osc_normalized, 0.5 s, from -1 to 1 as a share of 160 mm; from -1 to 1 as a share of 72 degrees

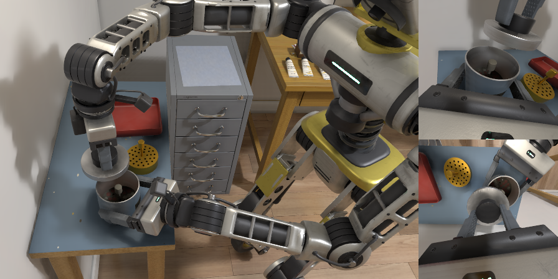R 564 -143 142, 0 0 -100, 15 99 0, 50. L 557 -101 44, 61 -75 -26, -78 -63 0, 87. Base. Camera 664 349 695, -41 -57 -71, -86 49 10

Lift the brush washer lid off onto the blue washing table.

[0.084, -0.373, -0.401, 0.003, 0.001, -0.707, 0.27, 0.000, 0.000, 0.000, 0.000, 0.000, 0.000, -0.41, 0.000, 0.000, 0.000]
